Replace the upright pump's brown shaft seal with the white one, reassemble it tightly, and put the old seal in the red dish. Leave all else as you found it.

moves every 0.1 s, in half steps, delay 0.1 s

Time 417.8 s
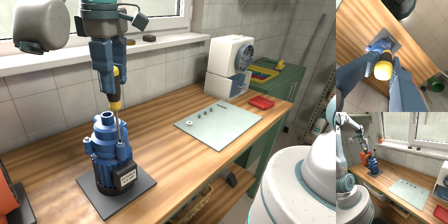C529 R469544348500600501477500403028e560451335

R510500497499462498500
R510500497499462498500
R510500499499460498500
R504496499500504500500
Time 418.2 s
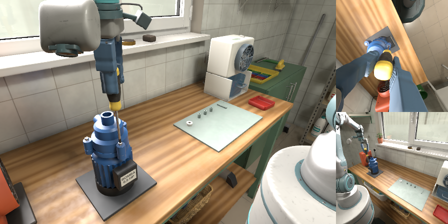C529 R470544348500600500503500400029e561451335

hold
hold
hold
hold
R498498501501516502500
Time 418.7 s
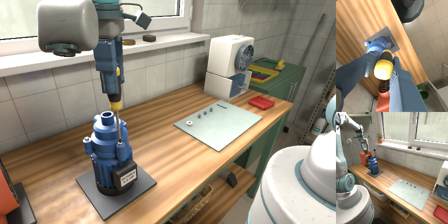C529 R470544348500600500494500400029e561451335

R494500502500536500500
R490500503501562502500
R489498505501582502500
R492498509501594504500
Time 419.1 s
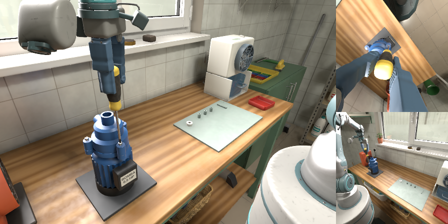C529 R468544348501600500470500405029e559452336

R493498511501596504500
R497498511501594504500
R497498511501594504500
R500498513501594502500
